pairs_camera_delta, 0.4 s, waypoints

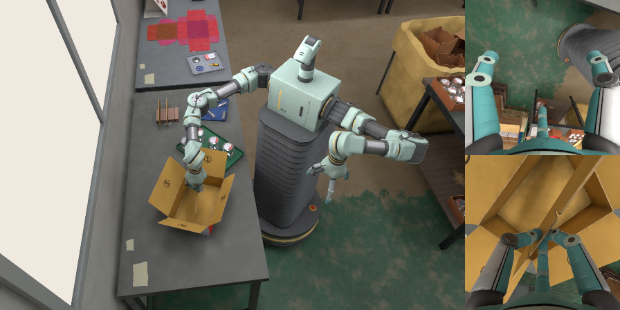R -164 154 1603, -3 62 79, 100 -2 5, 0, tips 0 -9 146, 5 4 146, -6 4 146. L 365 108 1323, 1 62 78, -77 -49 40, 142, tips 0 82 147, 71 -41 147, -71 -41 147. Base. Camera 2345, -1 -62 -78

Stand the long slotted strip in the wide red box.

R: position x=-3 y=+43 z=+52 rotation rx=+0.3 ry=+3.3 rz=+4.5 grip=+8 thumb thumb_x=+0 thumb_y=+15 thumb_z=-8 index index_x=-17 index_y=-11 index_z=-13 middle middle_x=+18 middle_y=-12 middle_z=-13 | L: position x=+0 y=-3 z=+0 | base forward=+0 left=+0 turn_left=+0.0
